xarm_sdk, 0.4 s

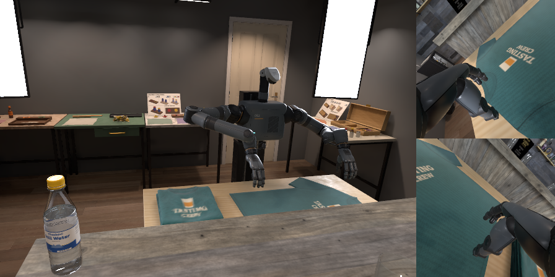R 484 -201 128, 1 0 -100, 100 -1 1, 73, tips 17 4 125, 28 93 126, 6 96 125, -17 94 121. L 477 324 132, 0 -1 -100, -99 12 0, 77, tips 17 -2 125, 28 -94 125, 6 -97 125, -17 -94 121. Base. Camera 1677 -775 729, -93 24 -28, 24 97 3
right.set_servo_cartesian([484.1, -200.6, 128.1, 179.6, 0.1, 89.6])
right.set_gripper_position(649)
right.move_thumb(17.1, 4.5, 124.8)
right.move_index(27.7, 92.8, 125.8)
right.move_middle(5.6, 95.7, 124.7)
right.move_ring(-16.8, 94.2, 121.0)
left.set_servo_cartesian([477.0, 324.0, 131.9, -180.0, -0.3, -96.8])
left.set_gripper_position(684)
left.move_thumb(16.5, -1.7, 124.5)
left.move_index(27.9, -94.2, 125.5)
left.move_middle(5.6, -96.6, 124.8)
left.move_ring(-16.8, -94.1, 120.9)
base.move(0.0, 0.0, 0.0)

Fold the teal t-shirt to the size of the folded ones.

right.set_servo_cartesian([479.5, -244.1, 79.3, 179.6, 0.1, 89.6])
right.set_gripper_position(618)
right.move_thumb(17.1, 7.0, 124.3)
right.move_index(27.7, 90.3, 125.2)
right.move_middle(5.6, 91.7, 124.7)
right.move_ring(-16.8, 91.3, 121.0)
left.set_servo_cartesian([477.5, 325.9, 81.6, -180.0, -0.4, -93.1])
left.set_gripper_position(582)
left.move_thumb(16.5, -1.4, 124.2)
left.move_index(27.7, -93.2, 125.0)
left.move_middle(5.6, -92.7, 125.3)
left.move_ring(-16.7, -90.8, 120.9)
